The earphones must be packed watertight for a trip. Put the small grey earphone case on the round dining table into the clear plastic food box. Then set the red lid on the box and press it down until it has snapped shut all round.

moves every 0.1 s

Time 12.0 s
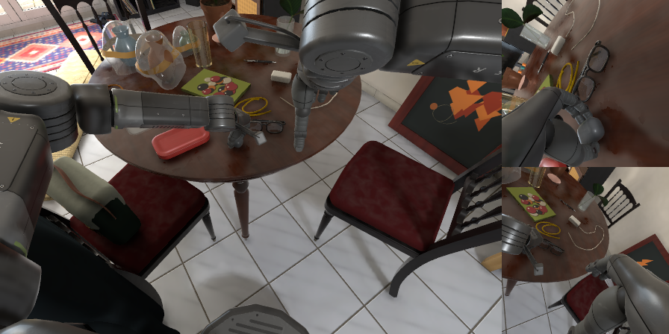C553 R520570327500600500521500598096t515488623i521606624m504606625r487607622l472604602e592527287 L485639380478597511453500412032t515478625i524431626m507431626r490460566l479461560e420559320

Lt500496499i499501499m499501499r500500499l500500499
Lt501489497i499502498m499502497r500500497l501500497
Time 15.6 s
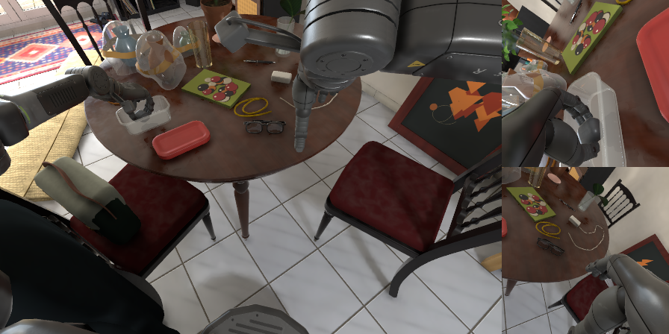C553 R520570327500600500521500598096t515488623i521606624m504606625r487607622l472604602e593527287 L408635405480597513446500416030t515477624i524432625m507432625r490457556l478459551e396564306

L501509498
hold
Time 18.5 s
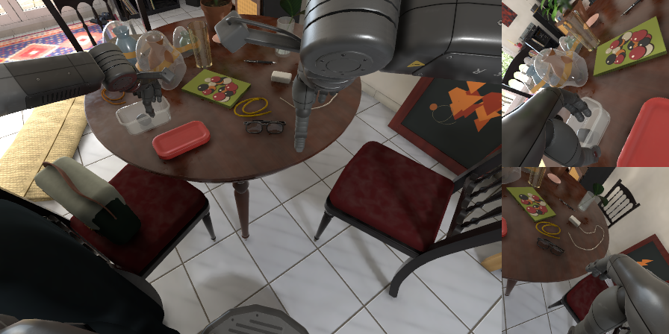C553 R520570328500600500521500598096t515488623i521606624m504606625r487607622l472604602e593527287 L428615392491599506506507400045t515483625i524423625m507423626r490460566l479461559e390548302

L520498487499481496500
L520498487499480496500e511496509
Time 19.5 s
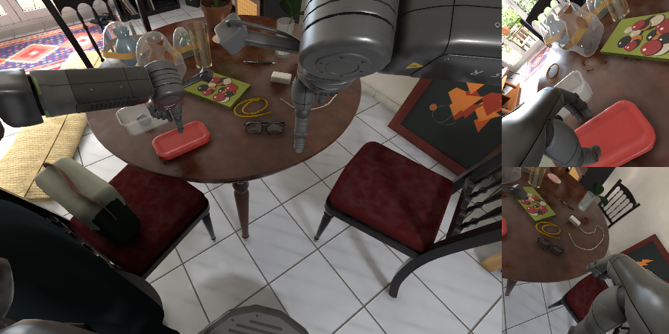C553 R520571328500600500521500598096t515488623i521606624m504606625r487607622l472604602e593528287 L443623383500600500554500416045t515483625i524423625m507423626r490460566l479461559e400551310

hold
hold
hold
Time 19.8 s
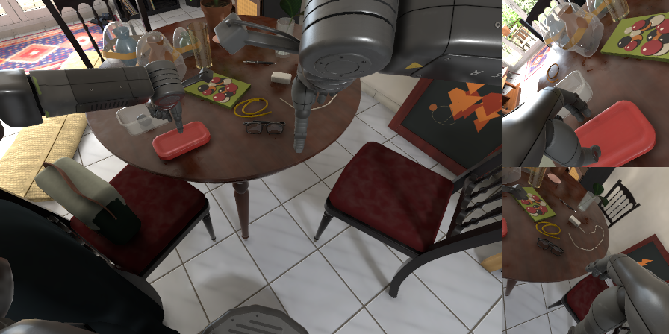C553 R520571328500600500521500598096t515488623i521606624m504606625r487607622l472604602e593528287 L443623383500600500554500416045t515483625i524423625m507423626r490460566l479461559e400551311

hold
Lt500502500i500497500
Lt500514501i500483499m499491500r500500506l500501502
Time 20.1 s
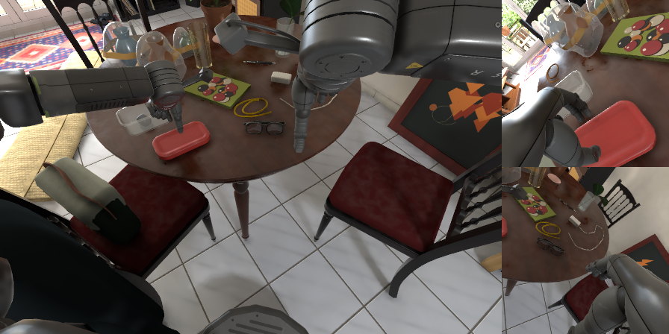C553 R520571328500600500521500598096t515488623i521606624m504606625r487607622l472604602e593528287 L443623383500600500554500416045t515483625i524423625m507423626r490460566l479461559e400551310

Lt500533496i499466493m499475496r498493527l500500517
Lt501545487i497457486m498458489r496457547l497481540
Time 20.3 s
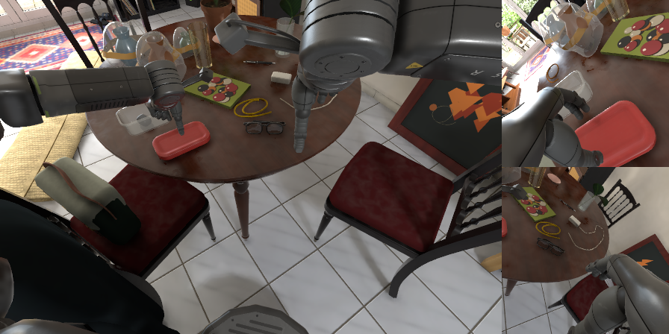C553 R520571328500600500521500598096t515488623i521606624m504606625r487607622l472604602e593528287 L443623383500600500554500416072t514497625i524407624m506414625r489460575l479462564e400551311

Lt501536484i497464483m498461486r496425537l492439539
Lt500523485i498479487r500423513l490419511
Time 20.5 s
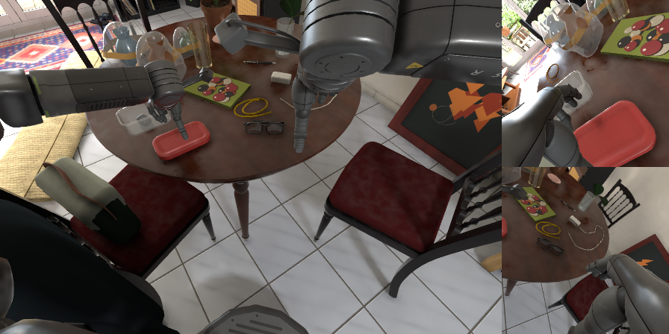C553 R520571328500600500521500598096t515488623i521606624m504606625r487607622l472604602e593528287 L443623383500600500554500416096t515527616i522379614m505384617r489423614l476443600e400551311

Lm499486492r499452494l490435486
Lt500504495m500492495l498469479
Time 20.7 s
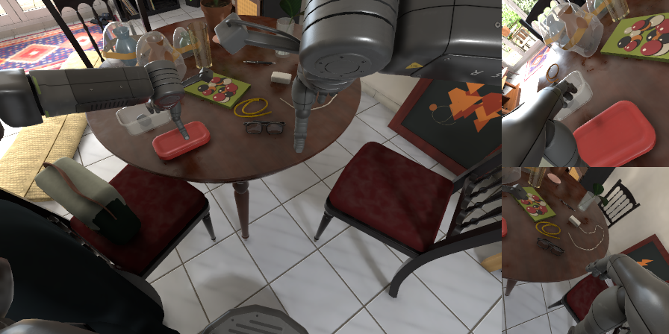C553 R520571328500600500521500598096t515488623i521606624m504606625r487607622l472604602e593528287 L443623383500600500554500416096t515535608i521371607m504374611r488380610l469385594e400551310

Lr500490494l501490490
L501506498t500495505i500505505m500507506r499502504l504505505
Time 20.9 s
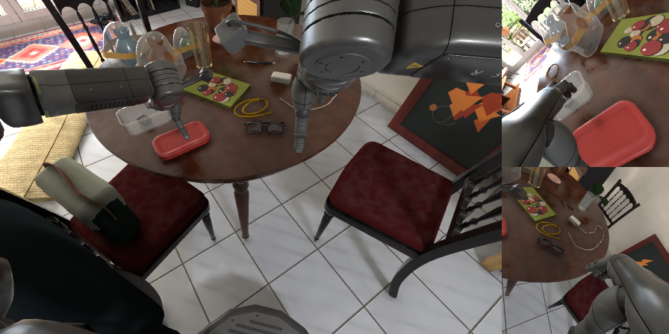C553 R520571328500600500521500598096t515488623i521606624m504606625r487607622l472604602e593528287 L443623383500600500554500416096t515536606i521371607m504370609r488374607l469378587e400551310

L501519498t500489510i500511510m500512510r500508508l503511510e504506503
L500529499t500489509i500512510m500513510l502510510e506510504
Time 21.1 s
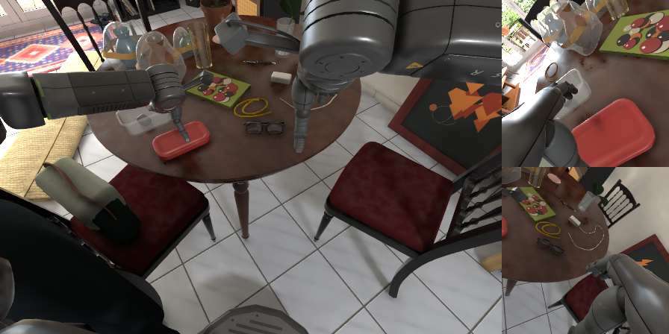C553 R520571328500600500521500598096t515488623i521606624m504606625r487607622l472604602e593528287 L443626383500600500554500416096t515532611i521375611m504376614r487377611l471383593e401552311

L500530500500500500500t500490507i500513509m500508506r500507505l501504504e507512504
L501525499t500493504i500507505m500506504r500505504l500502502
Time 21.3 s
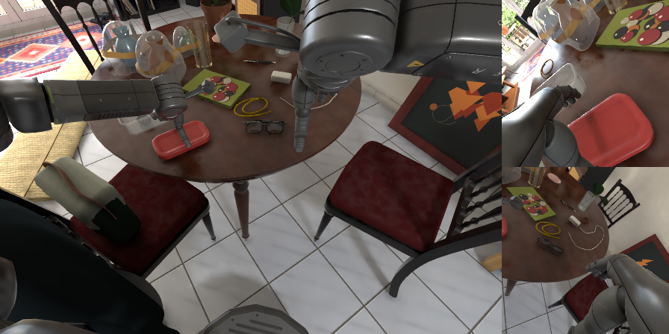C553 R520570328500600500521500598096t515488623i521606624m504606625r487607622l472604602e593527287 L443633383500600500554500416096t515525616i521383618m504383619r488382615l472388596e402554312

L501519498i500505502r500504503
L501511498t500497501m500501500r500503502
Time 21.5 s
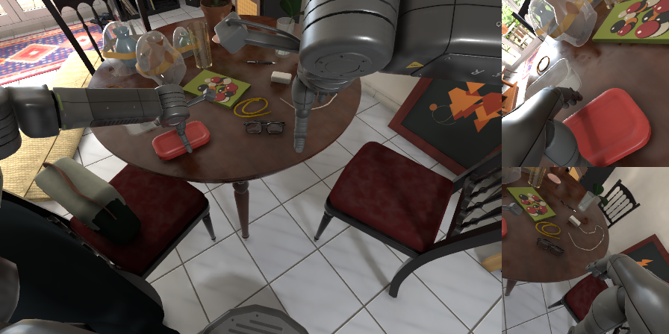C553 R520571328500600500521500598096t515488623i521606624m504606625r487607622l472604602e593528287 L443637383500600500554500416096t515521619i521387620m504386621r488385617l472389598e403556312

L500504499t500503498i500503501m500503501
Lt500505497i500499500m500501500
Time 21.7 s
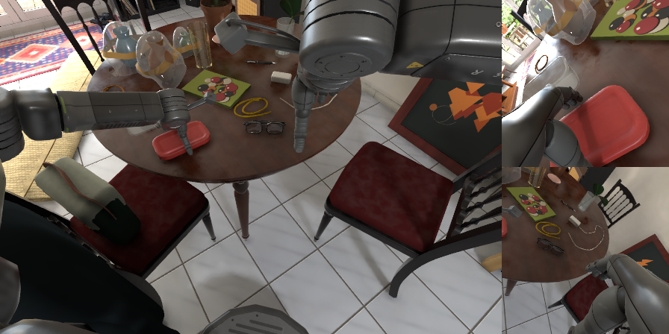C553 R520571328500600500521500598096t515488623i521606624m504606625r487607622l472604602e593528287 L443639382500600500554500416096t515520619i521388620m504386621r488386618l472389598e403557312

Lt500499500i500499500
L501499499t500495502
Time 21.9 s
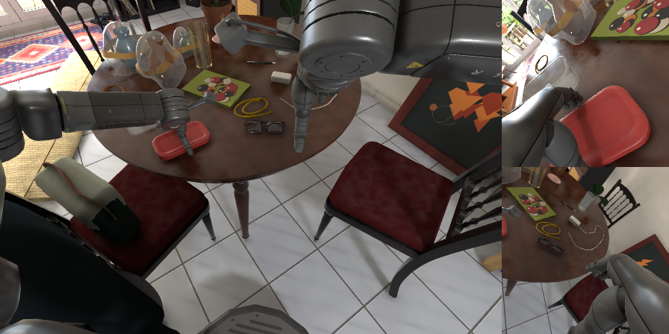C553 R520571328500600500521500598096t515488623i521606624m504606625r487607622l472604602e593528287 L443639383500600500554500416096t515523617i521388620m504387622r488386618l472389598e403557312

Lt500496503i500504503m500505503r500506503l500509506
Lt500493504i500509505m500510504r500512504l500513508
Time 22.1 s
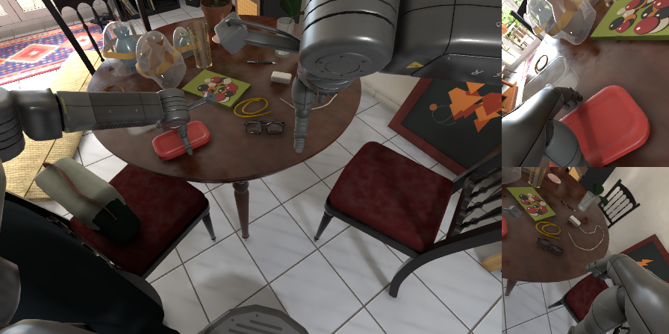C553 R520571328500600500521500598096t515488623i521606624m504606625r487607622l472604602e593528287 L443639383500600500554500416096t515519619i521387621m504388622r488387619l472391599e403557312

Lt500491505i500513505m500511504r500513503l500513507
Lt500488504i500514503m500511501r500511501l501509504
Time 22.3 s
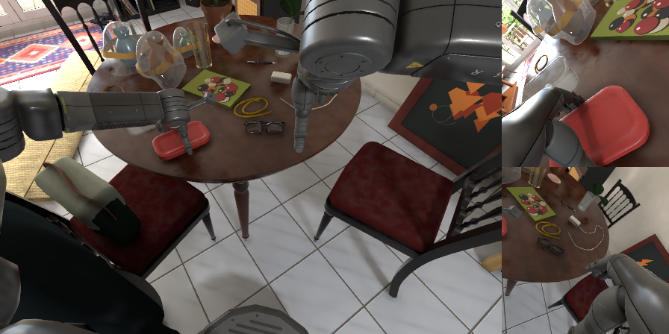C553 R520571328500600500521500598096t515488623i521606624m504606625r487607622l472604602e593528287 L443639383500600500554500416096t515515622i521395625m504396625r488397621l472401605e403557312

Lt500489503i500510501m500511500r500511500l501508503
Lt501500500i500499500m500511500r500506500l500502501
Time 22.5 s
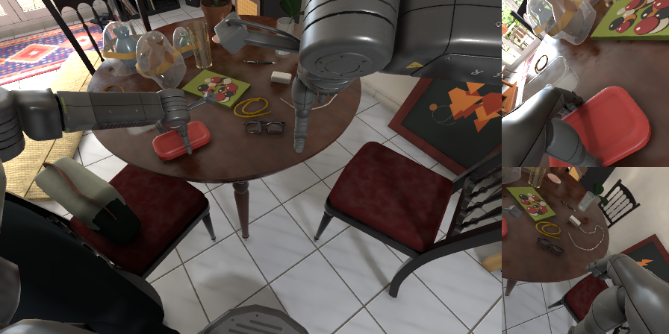C553 R520571328500600500521500598096t515488623i521606624m504606625r487607622l472604602e593528287 L443639383500600500554500416096t515514622i521401625m504401625r488401621l473406607e403557312

Lt500491503i500501500m500499500r500501500l500499500
Lt499484505i500504501m500499500r500501500
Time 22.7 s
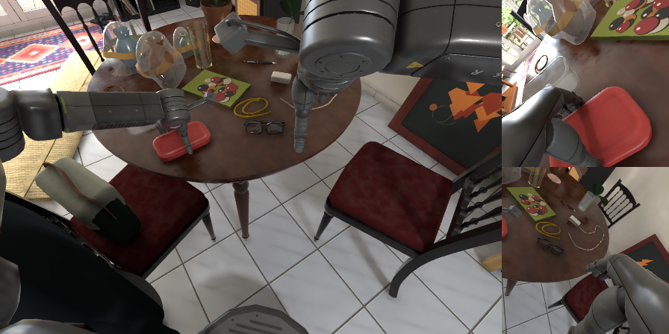C553 R520571328500600500521500598096t515488623i521606624m504606625r487607622l472604602e593528287 L443639383500600500554500416096t516515622i521400625m504403625r488403621l472406607e403557312

Lt498477505i500509501m500500501r500502500
Lt498481504i500509502m500504501r500504501
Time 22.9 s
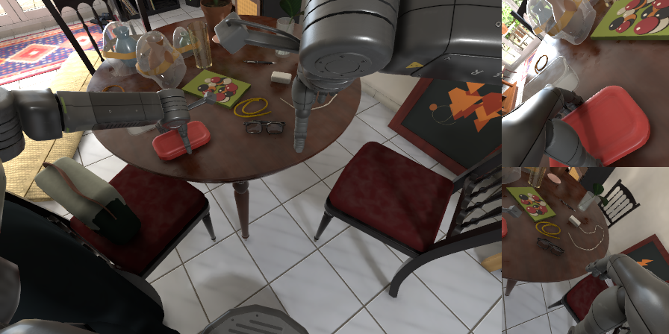C553 R520571328500600500521500598096t515488623i521606624m504606625r487607622l472604602e593528287 L443639383500600500554500416096t515511623i521400625m504400625r488401621l472405607e403557312

Lt499483504m500506501
Lm500506500
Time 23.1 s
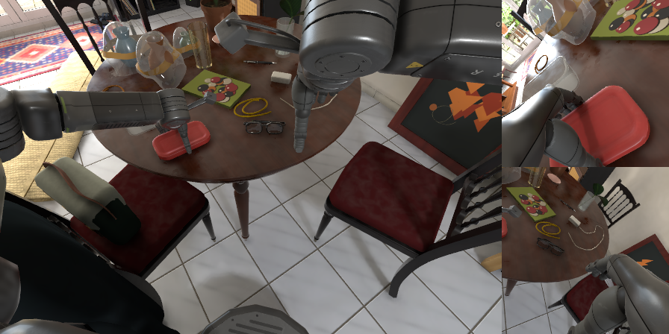C553 R520571328500600500521500598096t515488623i521606624m504606625r487607622l472604602e593528287 L443639383500600500554500416095t515510624i521400625m504400626r487400621l472405607e403557312

L501490499
L501475499m500504500r500504501
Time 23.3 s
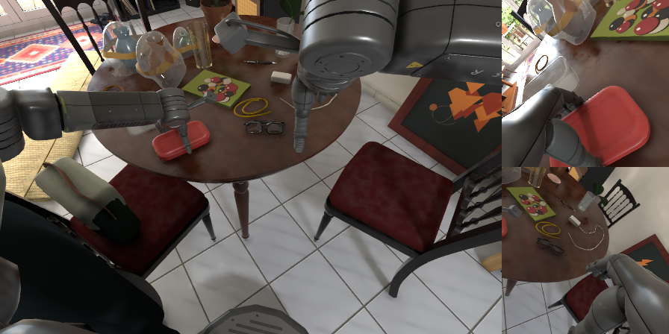C553 R520571328500600500521500598096t515488623i521606624m504606625r487607622l472604602e593528287 L443638383500600500554500416096t515511623i521401625m504401626r487401621l472405607e403557312

L499459501
L495450503e490477494
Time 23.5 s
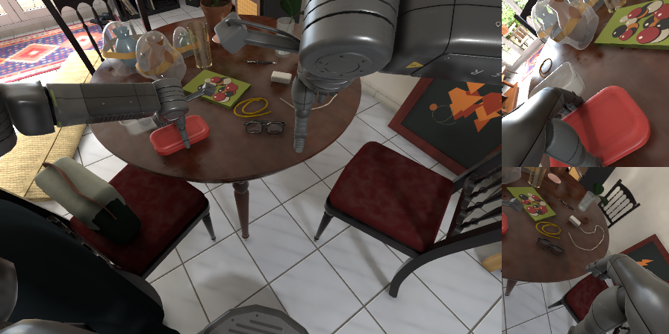C553 R520571328500600500521500598096t515488623i521606624m504606625r487607622l472604602e593528287 L443630383500600500554500416096t515511623i521401625m504400625r487401622l472405607e401554311

L485453510
L472465519r501503500
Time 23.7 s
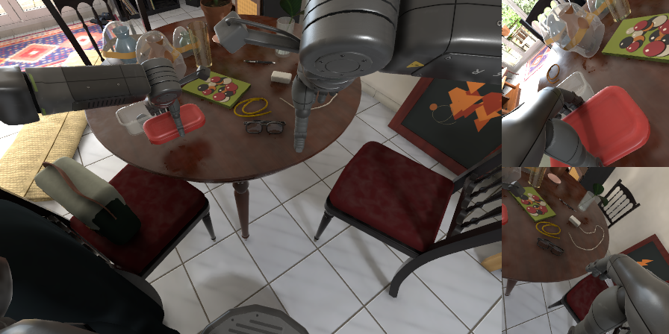C553 R520571327500600500521500598096t515488623i521606624m504606625r487607622l472604602e592527287 L440620385500600500554500416096t515511623i521401625m504400625r487401622l472405607e399549310

L461480527
L456491531
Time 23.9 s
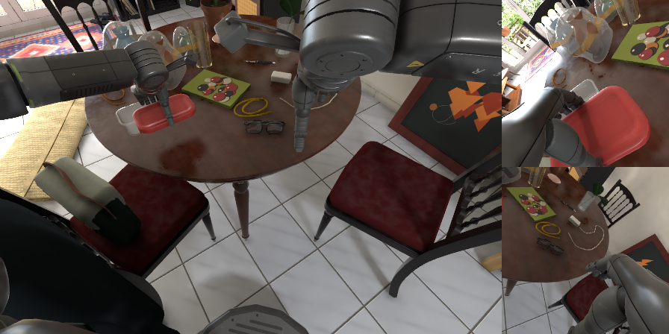C553 R520570328500600500521500598096t515488623i521606624m504606625r487607622l472604602e592527287 L433616390500600500554500416096t515511623i521401625m504400625r488401621l472405607e398548309

L455497532e501503501
L457499530e505503504
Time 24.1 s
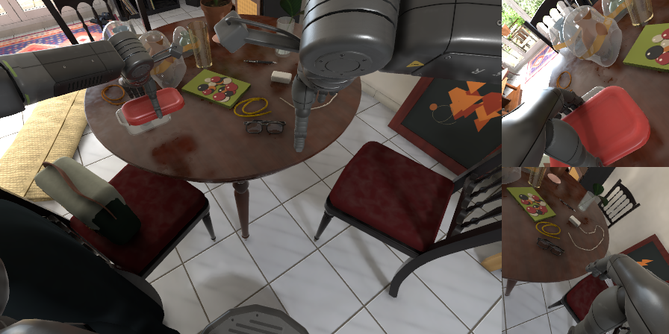C553 R520571328500600500521500598096t515488623i521606624m504606625r487607622l472604602e593527287 L424615397500600499554499416096t515511623i521401625m504400625r488401621l472405607e398549308

L462498527e508504506
L470498521e508505505
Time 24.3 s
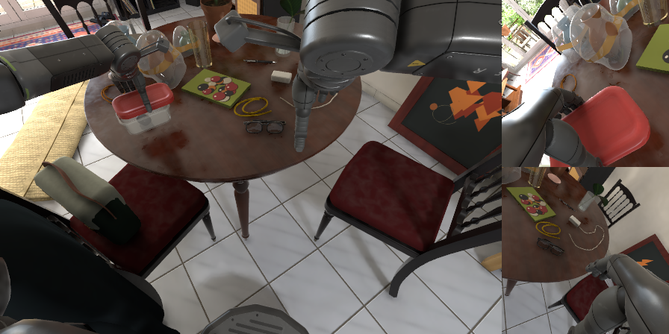C553 R520570327500600500521500598096t515488623i521606624m504606625r487607622l472604602e593527287 L415615402500600499554499416096t515511623i521401625m504400625r488401621l472405607e399549309

L481498513
hold
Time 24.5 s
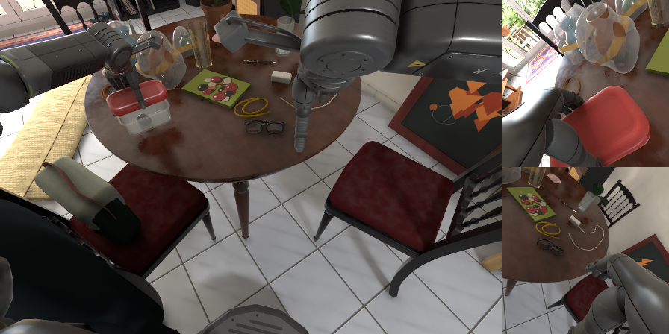C553 R520570327500600500521500598096t515488623i521606624m504606625r487607622l472604602e593527287 L410615406500600500554500416096t515511623i521400625m504400625r488401621l472405607e400550310

L499498500
L501498499
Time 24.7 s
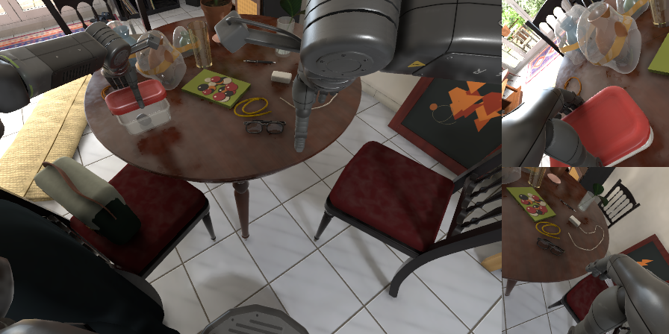C553 R520570327500600500521500598096t515488623i521606624m504606625r487607622l472604602e593527287 L410615406500600500554500416096t515511623i521400625m504400625r488401621l472405607e401550310

hold
L501501498502500500500
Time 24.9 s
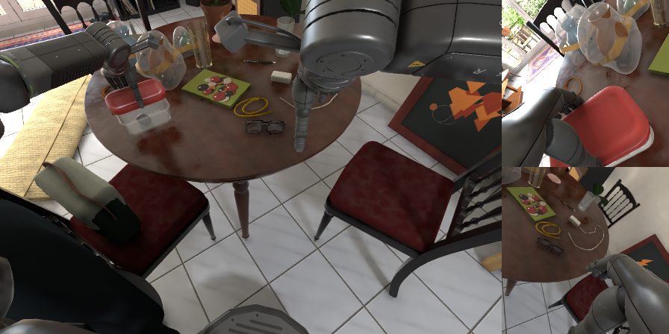C553 R520570327500600500521500598096t515488623i521606624m504606625r487607622l472604602e593527287 L410615406500600500554500416096t515511623i521400625m504400625r488401621l472405607e401550311

L502506496503500499500t498484503m501505500r500504501
L501510494504501499500
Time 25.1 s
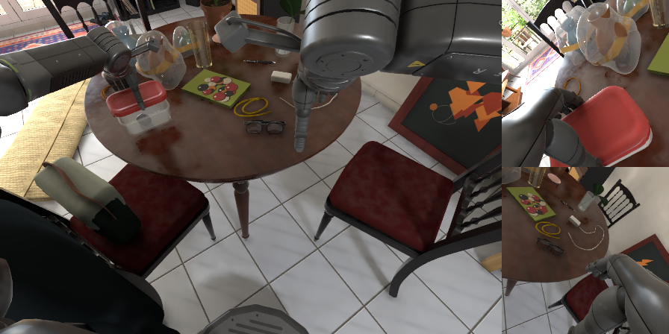C553 R520570327500600500521500598096t515488623i521606624m504606625r487607622l472604602e593527287 L410617406501600502554502416095t515511623i521401625m505400625r488401621l472405607e399551310

L501512494505501499500
L501512496
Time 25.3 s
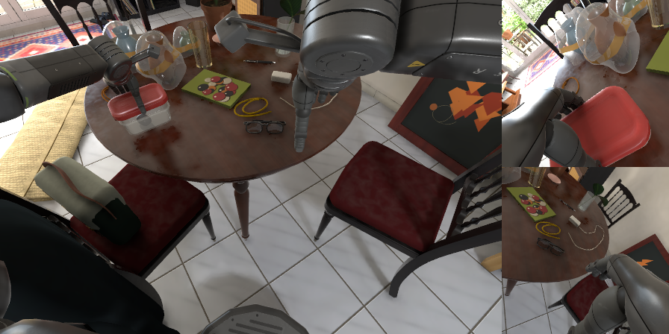C553 R520570327500600500521500598096t515488623i521606624m504606625r487607622l472604602e593527287 L410620405501600506553504415095t514511623i521401625m505401625r488401621l472405607e398552308

L501512497502500500500
L502508499t500484503
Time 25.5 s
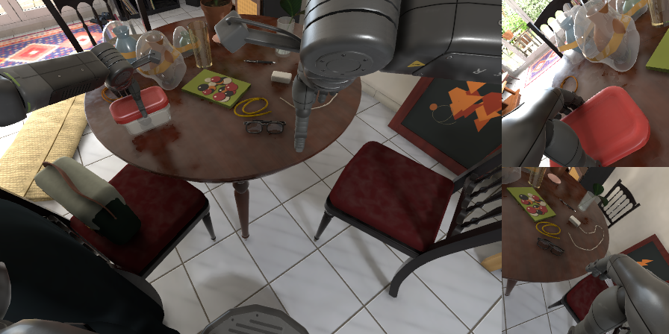C553 R520570327500600500521500598096t515488623i521606624m504606625r487607622l472604602e593527287 L410623405501600507553505415095t514511623i521401626m505401625r488401621l472405607e397553308

L505504501
L505501502
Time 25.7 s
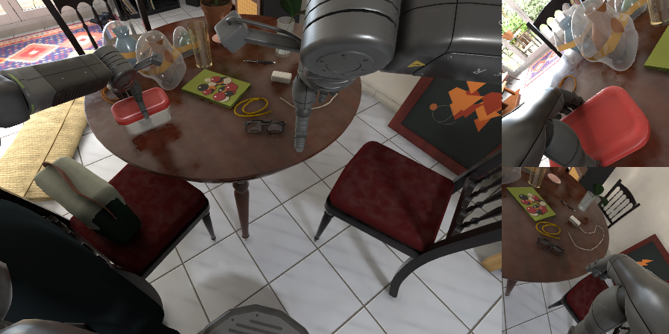C553 R520570327500600500521500598096t515488623i521606624m504606625r487607622l472604602e593527287 L411624405501600507553505415095t514510623i521401625m505401625r488401621l472405607e398554309

L504501500499500502500
L501502499498499503500
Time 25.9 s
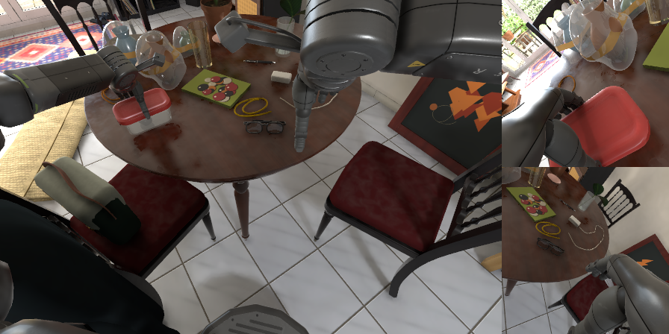C553 R520570327500600500521500598096t515488623i521606624m504606625r487607622l472604602e593527287 L411624405500600506553505415095t514510623i521401625m505401625r488401622l472405607e399554309

L501503499498499503500t501485503i499509501m500505500
L500502500498500503500
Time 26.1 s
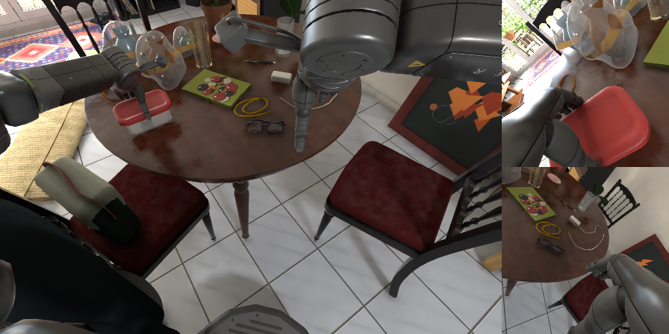C553 R520570327500600500521500598096t515488623i521606624m504606625r487607622l472604602e593527287 L411625405498600504553505416095t515511623i521401625m505401625r488401622l472405607e400555310

L498501503
L497500504499500500500
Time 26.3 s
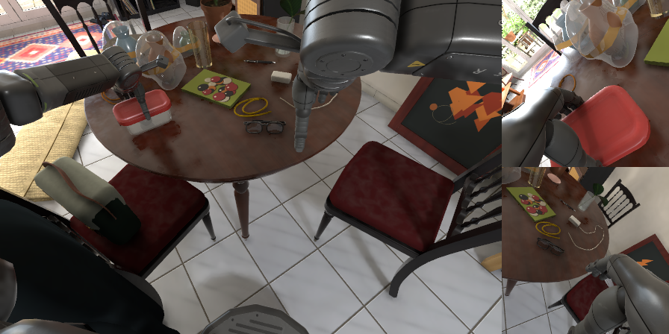C553 R520570327500600500521500598096t515488623i521606624m504606625r487607622l472604602e593527287 L411626406496600503553505415095t515511623i521401625m505401625r488401622l472405607e401555311

L499501502498500498500
L500502500497500497500
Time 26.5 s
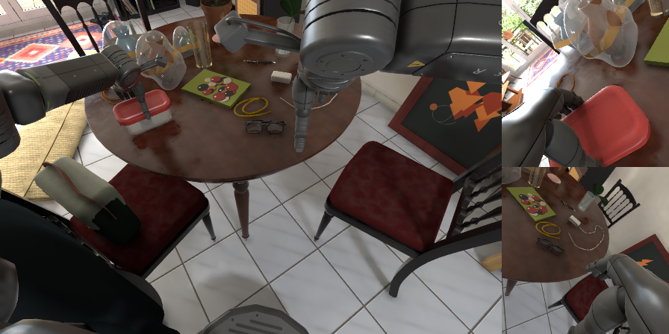C553 R520570327500600500521500598096t515488623i521606624m504606625r487607622l472604602e593527287 L410626407498600502553502415095t515511623i521401625m505401625r488401622l472405607e402556312

L500503499496500497500
L500502499
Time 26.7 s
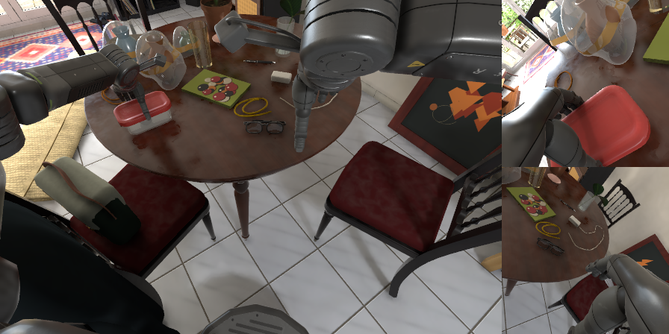C553 R520570327500600500521500598096t515488623i521606624m504606625r487607622l472604602e593527287 L410628407500600499553499415095t515511623i521401625m505401625r488401622l472405607e403556312

hold
L501498499500500500500
L501498499
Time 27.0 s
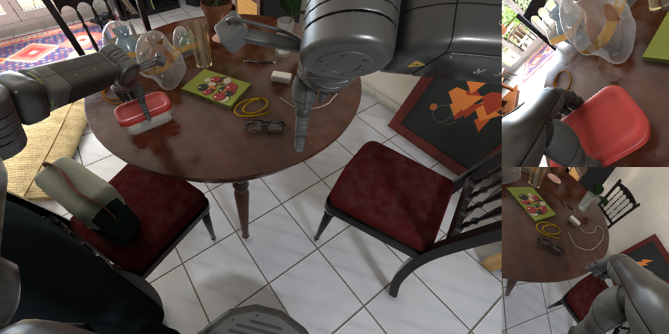C553 R520570327500600500521500598096t515488623i521606624m504606625r487607622l472604602e593527287 L410628407501600498553498415095t515511623i521401625m505401625r488401622l472405607e404557312

hold
L501500499t499477504i500512502m500506500
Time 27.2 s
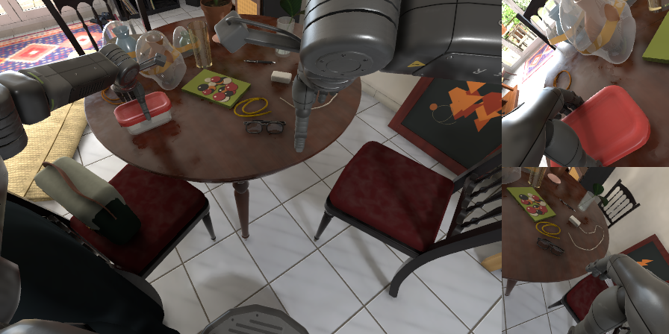C553 R520570327500600500521500598096t515488623i521606624m504606625r487607622l472604602e593527287 L410628407501600498553498415095t515511623i521401625m505401625r488401622l472405607e404557312

L501501499t499474504i500514502m500507500r500504501
L500503499t499472504i500516502m500509501l500501501
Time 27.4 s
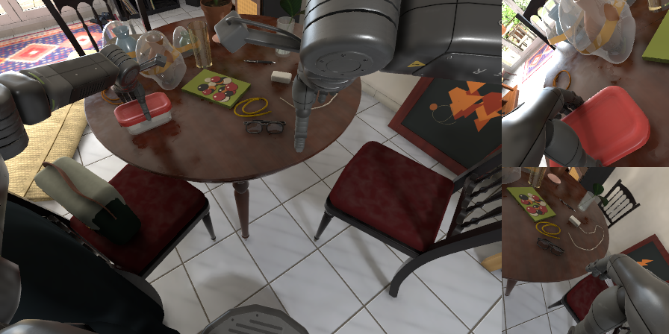C553 R520570327500600500521500598096t515488623i521606624m504606625r487607622l472604602e593527287 L411628407501600498553498415094t515510623i521401625m504401625r488401622l472405607e404557313

L500505498
L500507498
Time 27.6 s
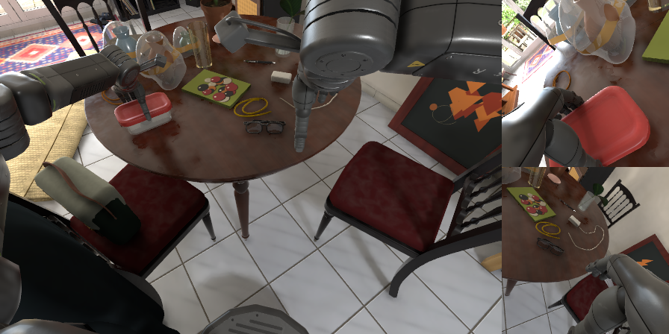C553 R520570328500600500521500598096t515488623i521606624m504606625r487607622l472604602e593527287 L410628407501600499553499415094t515510624i521401625m504401625r488401622l473407608e404557313

L500509498m500509500
L500510498
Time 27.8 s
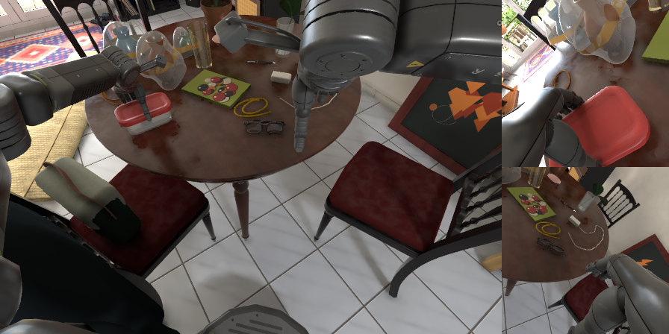C553 R520570328500600500521500598096t515488623i521606624m504606625r487607622l472604602e592528287 L410629408501600499553499415094t514510623i521401625m504401625r488401622l473407608e404558313

L500512498
L500513498
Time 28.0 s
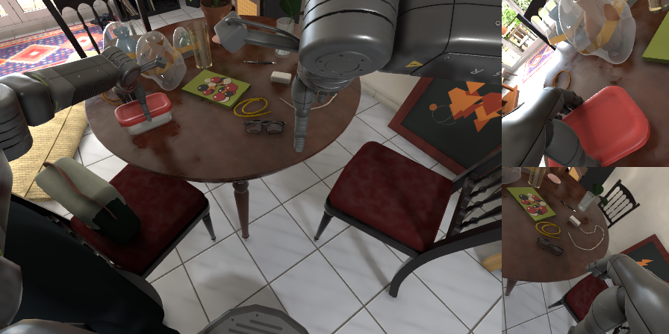C552 R520571328500600500521500598096t515488623i521606624m504606625r487607622l472604602e592528288 L410629408501600499553499415094t514511623i521402625m504401625r487401622l473407608e404558314

Lt501469504i500515502r500503500
hold
